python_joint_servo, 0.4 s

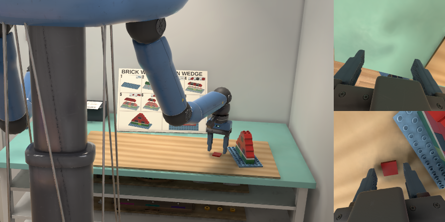R joints 37 25 69 0 -94 -14, 483 -522 37, 0 0 -100, -39 -92 0, 53. L joints -3 14 99 0 -113 3, 508 194 112, 0 0 -100, 0 -100 0, 94. Torso joints 725. Base. Camera -1262 -209 767, 95 -5 -31, -5 -100 4
right.servo_j([0.651, 0.436, 1.204, 0.002, -1.642, -0.247])
right.gripper.move(0.053)
left.servo_j([-0.051, 0.239, 1.734, 0.000, -1.974, 0.050])
left.gripper.move(0.094)
torso.move(0.725)
base.move(0.000, 0.000, 0.000)

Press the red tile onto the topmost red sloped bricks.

right.servo_j([0.653, 0.437, 1.160, 0.002, -1.598, -0.252])
